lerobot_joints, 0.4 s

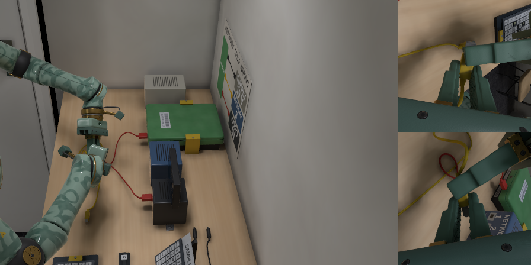R joints 42 26 -69 101 73 -49 -82, 408 58 130, 16 77 -62, 38 53 76, 12. L joints 32 37 -48 102 104 -79 32, 392 77 127, -7 -70 -71, -45 -61 65, 14. Torso joints 414. Base. Camera 398 -927 1064, 23 74 -64, 97 -23 8
{"right_j1.pos": 42.1, "right_j2.pos": 26.1, "right_j3.pos": -69.0, "right_j4.pos": 100.7, "right_j5.pos": 72.8, "right_j6.pos": -48.6, "right_j7.pos": -82.2, "right_grip.pos": 11, "left_j1.pos": 32.3, "left_j2.pos": 36.8, "left_j3.pos": -47.6, "left_j4.pos": 101.8, "left_j5.pos": 104.3, "left_j6.pos": -79.4, "left_j7.pos": 32.4, "left_grip.pos": 13, "t1.pos": 413.8, "forward.pos": 0.0, "left.pos": 0.0, "turn_left.pos": 0.0}

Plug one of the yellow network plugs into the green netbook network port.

{"right_j1.pos": 42.1, "right_j2.pos": 26.1, "right_j3.pos": -69.0, "right_j4.pos": 100.8, "right_j5.pos": 72.6, "right_j6.pos": -48.7, "right_j7.pos": -81.9, "right_grip.pos": 23, "left_j1.pos": 32.3, "left_j2.pos": 36.8, "left_j3.pos": -47.6, "left_j4.pos": 101.8, "left_j5.pos": 104.1, "left_j6.pos": -79.4, "left_j7.pos": 32.5, "left_grip.pos": 0, "t1.pos": 413.8, "forward.pos": 0.0, "left.pos": 0.0, "turn_left.pos": 0.0}
